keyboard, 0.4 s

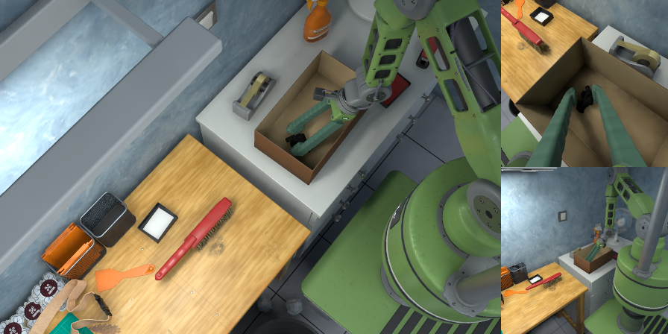R 132 1411 595, -48 87 -7, -15 0 99, 42. Camera 1454, 0 94 34, 100 0 0

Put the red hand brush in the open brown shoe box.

> a4 r68 s2 q4
